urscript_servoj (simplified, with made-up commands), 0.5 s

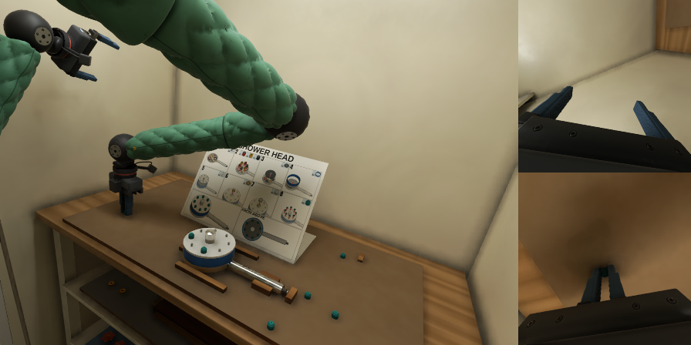R joints 61 42 -99 111 -122 72 111, 595 -131 26, 0 0 -100, -58 -81 0, 14. L joints 13 -5 -29 136 -11 -73 65, 664 -44 472, 93 -31 -22, 0 58 -82, 110. Torso joints 924. Base. Camera -244 -488 486, 95 -6 -32, -2 -99 12
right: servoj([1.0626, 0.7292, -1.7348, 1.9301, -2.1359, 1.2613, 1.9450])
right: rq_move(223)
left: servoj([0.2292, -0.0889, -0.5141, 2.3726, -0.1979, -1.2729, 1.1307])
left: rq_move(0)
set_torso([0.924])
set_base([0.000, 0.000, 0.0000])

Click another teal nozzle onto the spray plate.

right: servoj([1.0826, 0.8479, -1.7502, 2.0375, -2.1391, 1.2555, 1.9338])
right: rq_move(255)
left: servoj([0.2287, -0.0897, -0.5162, 2.3732, -0.2004, -1.2733, 1.1307])
set_base([0.000, 0.000, -0.0004])
